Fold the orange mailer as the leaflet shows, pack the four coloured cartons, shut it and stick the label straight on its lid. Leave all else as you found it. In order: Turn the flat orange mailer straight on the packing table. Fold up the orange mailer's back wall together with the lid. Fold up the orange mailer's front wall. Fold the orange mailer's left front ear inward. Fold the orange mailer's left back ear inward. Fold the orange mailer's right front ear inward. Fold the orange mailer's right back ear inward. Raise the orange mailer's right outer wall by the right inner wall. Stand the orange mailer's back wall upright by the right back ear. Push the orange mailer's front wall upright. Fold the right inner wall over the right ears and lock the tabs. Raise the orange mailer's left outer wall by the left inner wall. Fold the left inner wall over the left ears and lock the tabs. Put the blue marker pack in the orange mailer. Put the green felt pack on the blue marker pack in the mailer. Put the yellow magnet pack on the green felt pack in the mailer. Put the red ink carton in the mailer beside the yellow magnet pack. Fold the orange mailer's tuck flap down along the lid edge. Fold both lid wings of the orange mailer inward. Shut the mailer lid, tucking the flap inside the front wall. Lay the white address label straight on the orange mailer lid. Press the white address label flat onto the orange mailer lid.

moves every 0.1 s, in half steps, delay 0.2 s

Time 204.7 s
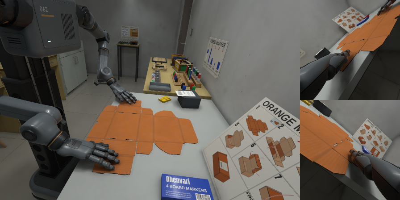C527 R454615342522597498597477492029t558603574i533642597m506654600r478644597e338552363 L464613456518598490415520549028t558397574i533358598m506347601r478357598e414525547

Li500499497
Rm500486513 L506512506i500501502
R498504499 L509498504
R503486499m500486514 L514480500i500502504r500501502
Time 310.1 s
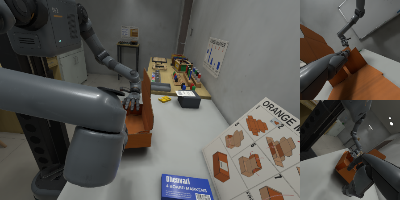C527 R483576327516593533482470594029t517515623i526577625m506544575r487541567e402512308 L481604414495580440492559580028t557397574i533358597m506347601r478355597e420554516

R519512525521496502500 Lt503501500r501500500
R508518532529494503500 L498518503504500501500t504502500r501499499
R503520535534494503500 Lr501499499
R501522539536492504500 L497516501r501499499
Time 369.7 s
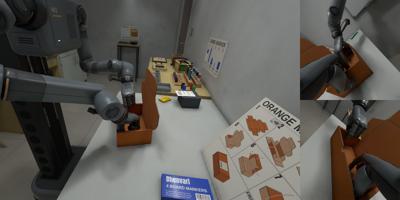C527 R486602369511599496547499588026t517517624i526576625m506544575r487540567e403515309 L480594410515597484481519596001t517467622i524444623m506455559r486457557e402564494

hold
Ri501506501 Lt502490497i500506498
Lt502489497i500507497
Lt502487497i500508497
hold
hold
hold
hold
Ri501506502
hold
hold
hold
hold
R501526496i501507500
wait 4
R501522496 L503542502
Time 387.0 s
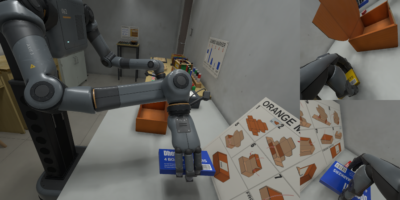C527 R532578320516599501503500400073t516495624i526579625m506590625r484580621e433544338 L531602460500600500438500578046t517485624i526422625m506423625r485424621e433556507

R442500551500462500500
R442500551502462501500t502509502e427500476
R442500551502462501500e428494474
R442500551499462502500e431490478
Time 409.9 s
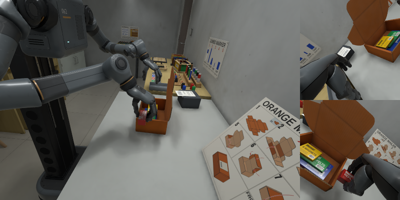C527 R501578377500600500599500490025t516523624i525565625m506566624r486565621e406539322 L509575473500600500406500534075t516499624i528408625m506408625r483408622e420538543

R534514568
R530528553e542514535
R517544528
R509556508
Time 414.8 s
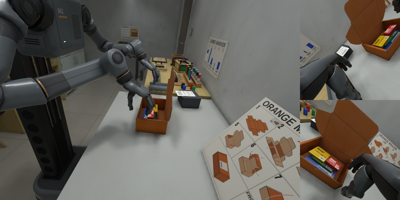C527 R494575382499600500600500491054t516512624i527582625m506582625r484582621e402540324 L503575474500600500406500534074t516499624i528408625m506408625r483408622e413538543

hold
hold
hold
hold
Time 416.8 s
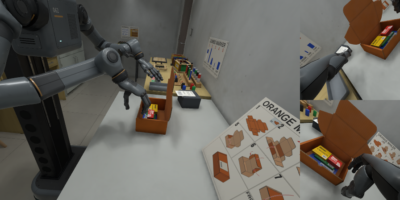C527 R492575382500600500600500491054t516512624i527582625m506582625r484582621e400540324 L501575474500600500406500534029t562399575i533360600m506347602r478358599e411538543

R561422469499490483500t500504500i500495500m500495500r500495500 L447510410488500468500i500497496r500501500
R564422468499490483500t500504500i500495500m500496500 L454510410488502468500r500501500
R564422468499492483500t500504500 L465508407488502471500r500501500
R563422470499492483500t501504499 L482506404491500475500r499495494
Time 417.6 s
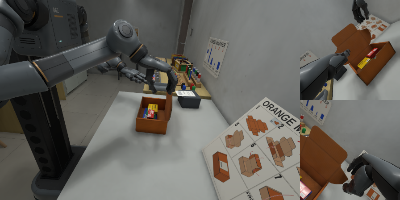C527 R517545370522598501598478503035t517521623i526573624m506573624r485573621e412531319 L489577438537592487414540531027t558397574i533360600m506347602r479359601e394557521

R578440516499500497500 L535498432493500486500
R564454540500506493500 L543496449494502484500
R544474568499510487500 L547496462494500484500r499495494
R524492590499512483500 L546498470494500487500
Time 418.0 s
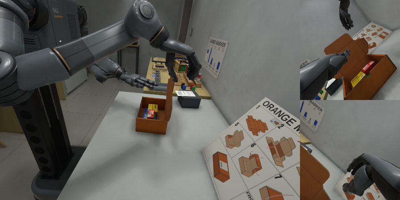C527 R533530370525597502597475505035t517521624i526572624m506573624r485573621e427525322 L495577419549586483419552529027t558397574i533360600m506347602r479361603e399562506

R516500599499514480500 L540498479495502489500
R511504599501514481500e537520556 L537502488495500489500i500501500
R509508588500510486500 L533504493497500491500i500497496
R505514568500506493500 L523504498r500501500
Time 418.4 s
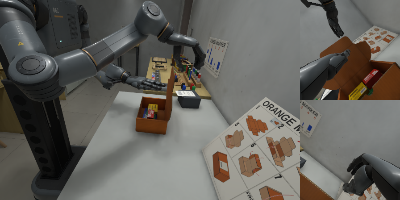C527 R541527387536593498593464497035t517521624i526572624m506573624r485573621e438528334 L505576412557580479425560527027t558397574i533360600m506347602r478359601e405563499

R501518553 L510502499r500497496
R498512535501500498500 L503500499498500499500
hold
hold
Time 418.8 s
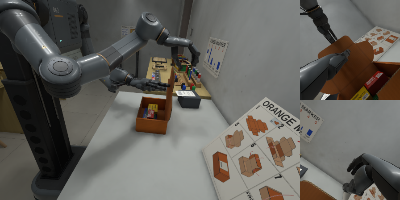C527 R542530403542591496591458492035t517521624i526572624m506573624r485573621e444531343 L511576411560577478428564527027t558397574i533360600m506347602r479361603e407563497

Li500501500
Li500497496r500501500
R496504502 Lr500497496e507500507
R491512503 Le515498510
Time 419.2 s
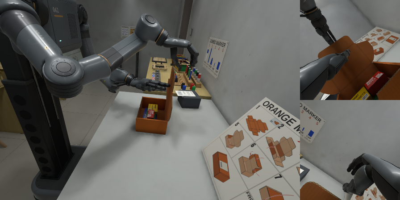C527 R542530405542591497590458492035t517521624i526572624m506573624r485573621e444532344 L511576411560577478428564526027t558397574i533361601m506347602r478359601e407563497

R485516504 L503498499
R483514503500498500500 L503498499500498500500
R479512503 Li500501500m500503503
R477510502 Li500497496
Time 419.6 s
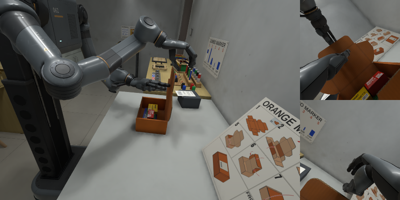C527 R540532405542591497590458492035t517521624i526572624m506573624r485573621e443533344 L511576411560577478428564526027t558397574i533360600m506347602r479359601e409563498

R474512502t500498500 Lm500502502
R474516502 Lm500500499
R473522504t500495500 Lm500499498
R472526503t500493500e482510488 Li500501500m500498497r500501500
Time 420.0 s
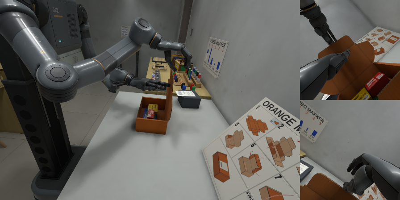C527 R535534406543590497590457493031t517525623i526572624m506573624r485573621e440535343 L511576411561576478428565525026t558397574i533361601m506348603r478359601e408563498

R469532503t500491501e480510487 Li500497496r500497496
R470532502t500490501 Lm500499499
R470530502499500502500t500491501
R470530502499500504500
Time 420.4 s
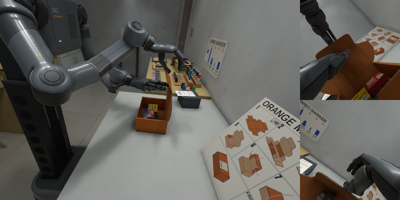C527 R529537407542591497590458493032t517524623i526572624m506573624r485573621e437537341 L511576411561576478428565525026t558397574i533362602m506348601r479361603e408563498

R474530502502500508500t500492501 L500502500i500501500
R483534503501500513500 L497504501
R492538502501500517500t499491501 L477512502i500497496
R499538502501500517500 L451524506e465500517
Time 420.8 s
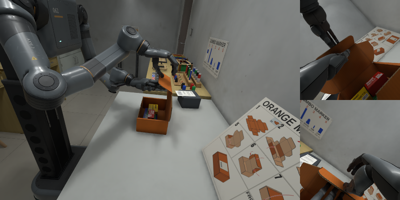C527 R523543407540592497591460493033t517523623i526572624m506573624r485573621e433540340 L510576411561576478429565525026t558397574i533360601m506348602r478359601e408563498

R504538501501500517500 L430530509e451500527
R506538499501500517500t500498500 L422528513
R509536497501500517500t500501500 L426524525
R512534496500500514500t500503500 L436516539
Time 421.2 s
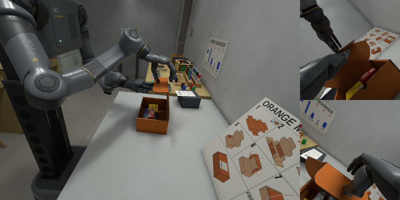C527 R522551407527596498596473493042t516514624i526572624m506573624r485573621e433540341 L499581413561576479428565525027t558397574i533360600m506347601r478359601e398563503

R513530499501500513500t500504500 L450510553
R513526499501500510500t499505500 L467506564i500501500
R510518499 L483504573i500497496r500501500
Rt500504499 L495502576r500497496
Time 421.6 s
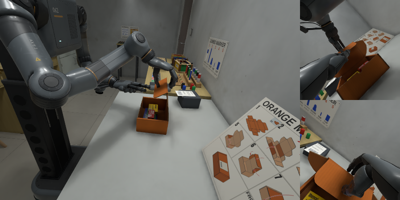C527 R523556407518598499598482493040t517516624i526572624m506573624r485573621e434541343 L487584420561576479428565525027t558397574i533360600m506347601r478359601e389561510

L503502579e487466563
R501502498t501502500 L505500583501500503500
R497486498 L506496581503500509500
R490466501499500497500 L509488578506500516500i500501500
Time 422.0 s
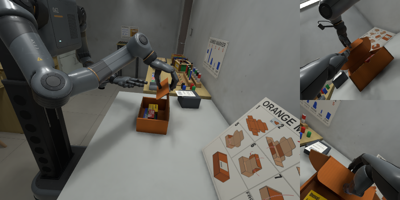C527 R524558407516599499598484493035t516521623i526572624m506573624r485573621e435540343 L485584436561576479428565525027t558397574i533360600m506347601r479360602e384555523

R496450499501500496500e513486494 L511484570508500520500i500497496e521454562
R508446498501500496500 L516484559508500520500e537454560
R518444498499500494500 L519486551507500519500e541454554
R523446498 L520486547506498516500e541452546
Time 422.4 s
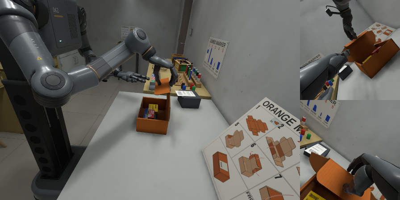C527 R523551407517598499598483493035t517521624i526573625m506573625r485573621e436539343 L486582453553583481422556528026t558397574i533362602m506347601r478359601e384546536

R517448482499500497500 L539488543508496517500e557458538
R506458458t500499500 L568492535507492519500i500501500e579470521
R498474431 L593496523505488518500i500497496e594488503
R495488410 L607500513504484515500r500501500e599502481
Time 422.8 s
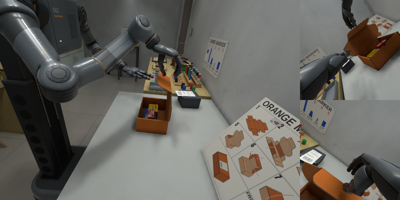C527 R527540406520598498598480493035t517521624i526573625m506573625r485573621e441535343 L491580463541590485415544530027t558397574i533360600m506347601r478359601e394536547

R493498402 L611504506506482513500r500497496e596510468
R491500401 L612502505504482512500e593508461
R484510405498500499500 L595502505502486511500i500501500
R478524411499498497500 L570502503503490507500
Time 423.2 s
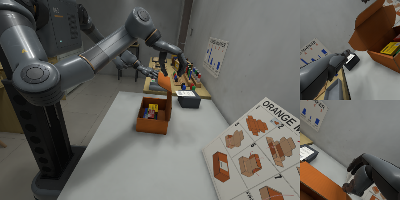C527 R526536388520598499598480493036t517521624i526573625m506573625r485573621e433533333 L512580467531595492408532522027t558397574i533360600m506347601r479361603e414535544

R469542417499496497500 L538502501502494504500i500497496
R459556420499496497500 L514500500
R457562424499496497500
R455566422499496497500
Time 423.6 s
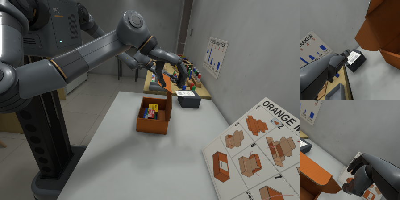C527 R521543366522598499597478495036t517521624i526573625m506573625r485573621e412533321 L528580468525597496404525515026t558397574i533362602m506347601r478359601e428536537

R457566424501494496500 L499500502
R459566425501494496500
R468550443
R484522473498500499500
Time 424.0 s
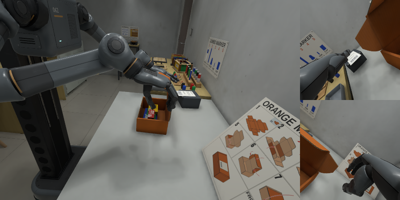C527 R513555352525597500597475498036t517521624i526573625m506573625r485573621e396533318 L528580468525597496404526515027t558397574i533360600m506347601r478359601e427536537

hold
hold
Lr500501500
Li500501500r500497496
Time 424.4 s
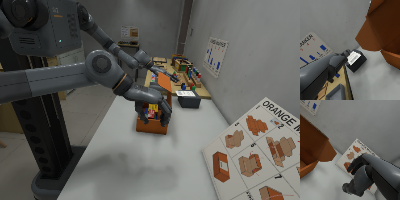C527 R509561344526597500597474499036t517521624i526573625m506573625r485573621e387532317 L528580468525597496404526515027t558397574i533360600m506347601r478359601e427536537

Rt500501500i500501500 Li500497496
Rt518509500i501511501m500506502r500501500
Rt543528491i504536496m500524503r499514502
Rt551548476i506557482m500558493r497535499
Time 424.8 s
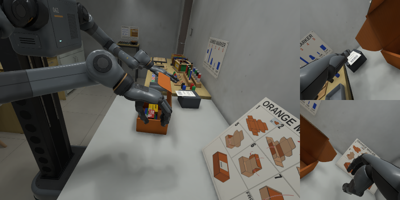C527 R509561344526597500597474499036t517521624i526573625m506573625r485573621e387532317 L528580468525597496404526515026t558397574i533362602m506347601r479360602e427536537

Rt534561460i506552476m500569478r495552489
Rt501558458i504533478m500546481r495549481
Rt487537473i502516486m500524482r496535478 Li500501500
Rt488516489i501507492 Li500497496
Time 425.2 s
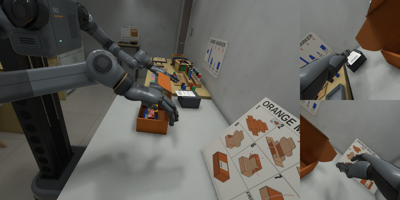C527 R509561344526597500597474499046t573564603i531626611m506627621r482607621e387532317 L528580468525597496404526515027t558397574i533360600m506347601r478359601e427536537

Rt495505497m500506493r499509491
R504510501t496503498i500502497 L501500498
R521542502i500502497 L506500494
R537572505 L509500489
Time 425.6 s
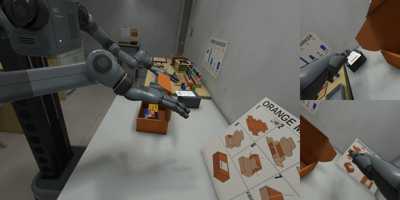C527 R509561344526597500597474499029t562601576i533641599m506651603r478642599e387532317 L528580468525597496404526515027t558397574i533361601m506347601r478359601e427536537

R546588507 L512502489i500501500
R543582504500502500500 L512502489i500497496r500501500
R524550504 Lr500497496
hold
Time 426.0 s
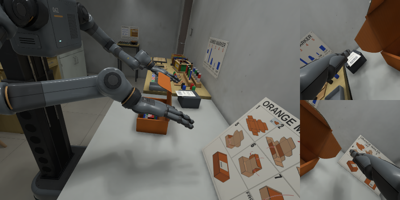C527 R515574345526597500597474499027t558603574i533641599m506653601r478644597e392538322 L530580466525597496404526515027t558397574i533361601m506347601r478359601e429536536

hold
Li500501500
Li500497496
hold
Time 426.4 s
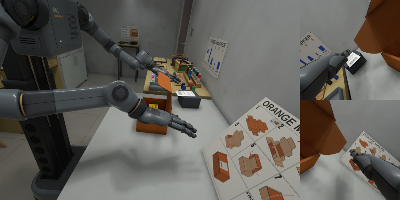C527 R518581346526597500597474498027t558603574i533641599m506653601r478644597e395542325 L530580466525597496404526515027t558397574i533360600m506347601r479359601e430537535

R503500499
L502498501
Li500501500
hold
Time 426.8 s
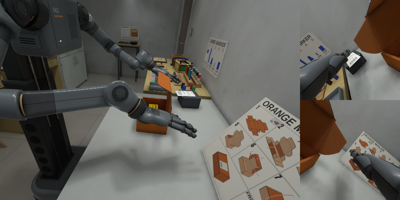C527 R519581346526597500597474498027t558603574i533641599m506653601r478644597e395542325 L531580466525597496404526515027t558397574i533360600m506347601r478359601e430537535

Li500497496
hold
R497500512 L494500487
R492500531 L488502468
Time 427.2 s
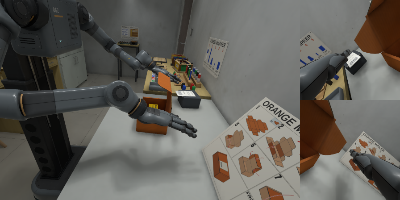C527 R519581346526597500597474498027t558603574i533641599m506653601r478644597e395542325 L531580466525597496404526515026t558397574i533362602m506347601r478359601e430537535

R488502536 L484500463
R490502529 L486500471r500501500
R490500519 L486500481500502500500i500501500r500497496
R487498516e491500499 L483500486i500497496
